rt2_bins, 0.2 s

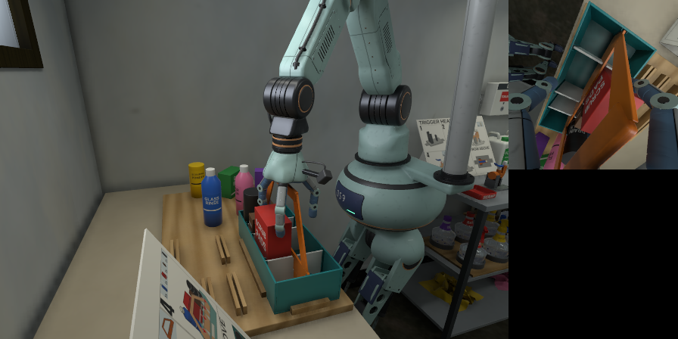R 398 220 154, 0 0 -100, 100 -2 0, 106, tips 0 -66 147, 51 28 147, -51 28 147. Base. Camera 616 726 455, -27 -90 -33, -96 29 0

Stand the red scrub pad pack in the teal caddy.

0 128 128 128 128 128 128 91 128 128 128 128 128 128 128 128 128 128 128 128
